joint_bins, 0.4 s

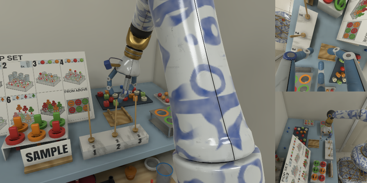R joints -5 25 -24 90 28 67 -14, 560 -43 157, 14 24 -96, 97 -24 8, 44, tips 0 -32 147, 25 14 147, -25 15 147. Torso joints 474. Base. Camera -21 174 438, 82 -41 -40, -43 -90 5

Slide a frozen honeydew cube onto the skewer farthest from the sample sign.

112 166 130 101 102 125 141 35 128 134 125 117 121 123 139 122 123 128 128 128 128
